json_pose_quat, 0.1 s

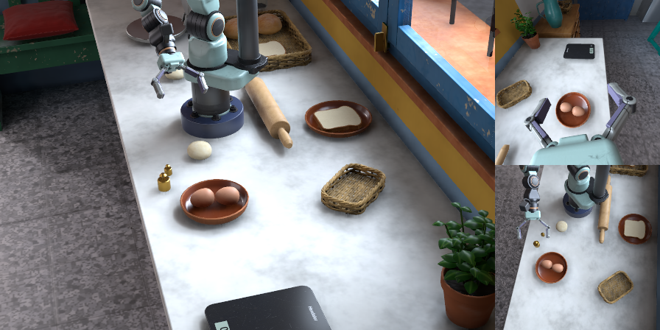R 322 150 282, 51 69 -52, 85 -51 16, 92. Camera 1599 1100 1137, -71 -44 -55, -51 86 -4
{"arm": {"position": [0.322, 0.150, 0.282], "rotation": [0.177, -0.737, -0.464, -0.459], "gripper": 0.092}}

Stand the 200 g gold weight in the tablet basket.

{}
